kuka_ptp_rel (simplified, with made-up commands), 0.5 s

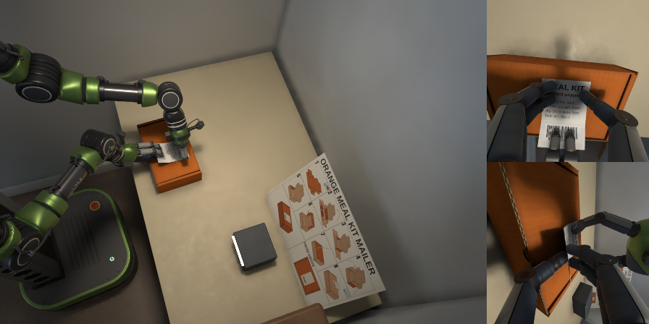R joints -42 -7 88 -14 -68 49, 476 -7 884, 86 -4 -52, 52 -3 86, 0, tips 0 -7 144, 12 6 146, -12 7 146. L joints -19 22 59 40 -72 96, 554 -12 872, 0 1 -100, -4 -100 -1, 33, tips 0 25 145, 12 -25 146, -12 -25 146. Torso joints 786. Base. Camera 407 -577 2106, 24 33 -91, 91 -40 10

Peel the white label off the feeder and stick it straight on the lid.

R: PTP_REL {A1 0.00, A2 -0.03, A3 0.15, A4 0.01, A5 -0.12, A6 -0.04}
R: GRIP(11.7)
R: SET_thumb({thumb_x 0.0, thumb_y -12.1, thumb_z 2.0})
R: SET_index({index_x 0.0, index_y 12.5, index_z 1.7})
R: SET_middle({middle_x 0.0, middle_y 10.9, middle_z 1.3})
L: GRIP(36.2)
L: SET_thumb({thumb_x 0.0, thumb_y 1.4, thumb_z 1.2})
